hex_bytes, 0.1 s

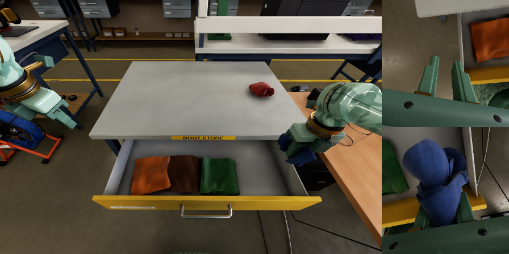R 331 402 242, 2 100 0, 100 -2 0, 22. L -346 295 276, -1 98 18, 94 7 -33, 20. Base. Head 0 49. Camera 1260, 0 75 66, 100 0 0

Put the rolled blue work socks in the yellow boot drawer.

7B57E488F800800800D71800800800800800800D10800800800800800
